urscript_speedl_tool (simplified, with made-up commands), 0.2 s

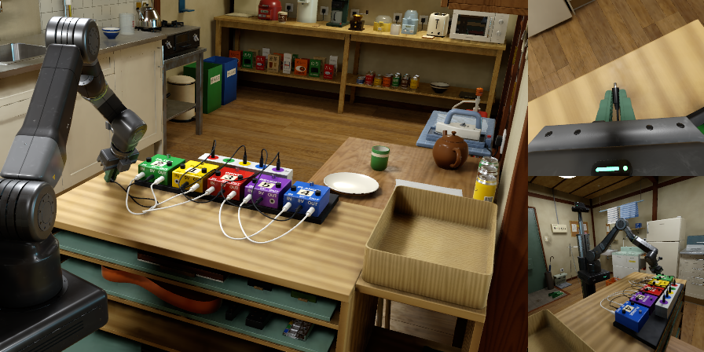R -440 703 1699, -38 85 37, 70 0 72, 10. Base. Camera 720, 2 37 93, 100 -5 0

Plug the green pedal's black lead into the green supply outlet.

speedl(in_tool([0.049, -0.048, -0.018, 0.04, -0.08, -0.08]), a=5)
rq_move(255)
set_base([0.000, 0.000, 0.00])
